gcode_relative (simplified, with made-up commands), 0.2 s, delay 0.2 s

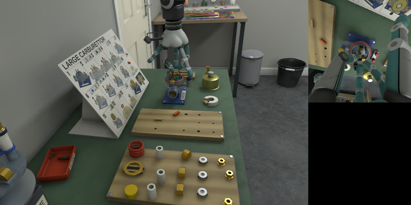R 653 -171 135, 0 0 -100, -34 -94 0, 18, tips 0 -17 147, 109 -36 132, 10 14 147, -10 14 147, -111 -36 131. Base. Camera 298 615 492, 44 -74 -51, -88 -47 -7

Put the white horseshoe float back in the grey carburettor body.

G91 G1 X-18.3 Y6.3 Z10.3 A-0.1 B0.1 C5.2 S41.5
M100 (thumb) 0.0 -7.5 -0.5
M100 (middle) 3.8 5.3 -0.1
M100 (ring) -4.3 6.2 -0.1
